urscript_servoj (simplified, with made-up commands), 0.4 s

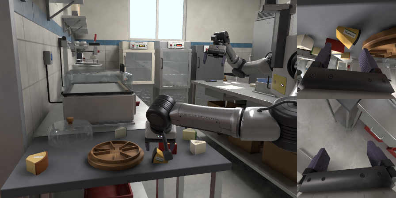R joints 56 67 -22 130 -69 91 -20, 375 -272 1206, 20 54 -82, 98 -17 12, 94. L joints 46 63 -48 86 -78 73 116, 536 406 942, 14 -54 -83, 97 26 0, 70. Torso joints 356. Base. Camera 376 1124 1249, 27 -94 -20, -96 -27 1
right: servoj([0.9790, 1.1754, -0.3777, 2.2707, -1.2093, 1.5902, -0.3550])
right: rq_move(0)
left: servoj([0.7980, 1.1054, -0.8368, 1.5043, -1.3667, 1.2769, 2.0282])
left: rq_move(66)
set_torso([0.356])
set_base([0.000, 0.000, 0.0000])

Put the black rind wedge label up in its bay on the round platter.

left: servoj([0.7522, 1.0775, -0.8509, 1.4579, -1.3795, 1.2279, 1.9748])
